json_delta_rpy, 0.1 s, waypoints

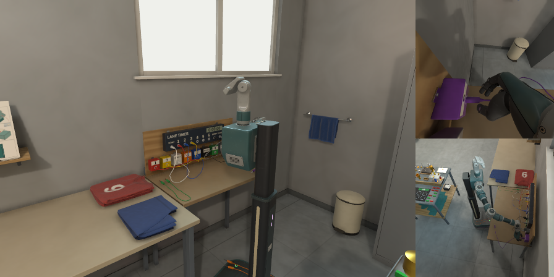R 514 -689 880, 48 -1 -88, -52 -81 -27, 24, tips 15 27 124, 25 66 126, 7 67 125, -10 40 65, -21 39 59. Base. Camera -597 1147 1556, 59 -76 -26, -79 -61 0

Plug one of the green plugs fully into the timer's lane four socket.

{"arm": {"position": {"x": -5.9, "y": 0.2, "z": 8.8}, "rotation": {"roll": 0.4, "pitch": -0.1, "yaw": 0.2}, "grip": 0.30, "thumb": {"thumb_x": 0.3, "thumb_y": -2.7, "thumb_z": 0.1}, "index": {"index_x": -0.7, "index_y": 3.7, "index_z": -0.2}, "middle": {"middle_x": 0.0, "middle_y": 1.0, "middle_z": -0.1}, "ring": {"ring_x": 0.0, "ring_y": 0.0, "ring_z": 0.9}, "little": {"little_x": 0.2, "little_y": 0.5, "little_z": -0.3}}, "base": {"forward": -0.2, "left": 0.0, "turn_left": -0.1}}
